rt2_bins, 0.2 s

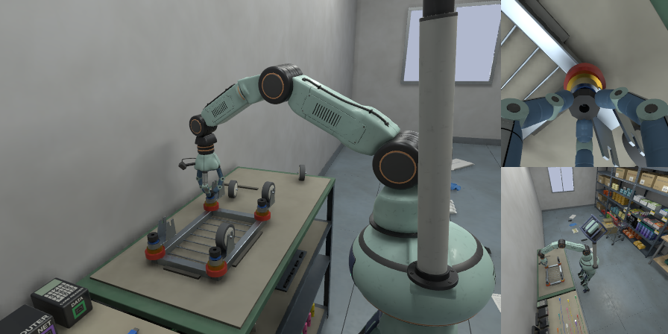R 617 -138 104, -1 0 -100, 26 -96 0, 25, tips 0 -21 146, 18 10 146, -17 10 146. Base. Camera 15 852 607, 38 -86 -34, -92 -39 -4

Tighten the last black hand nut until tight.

0 128 128 128 126 129 66 236 128 128 128 128 128 128 128 128 128 128 128 128
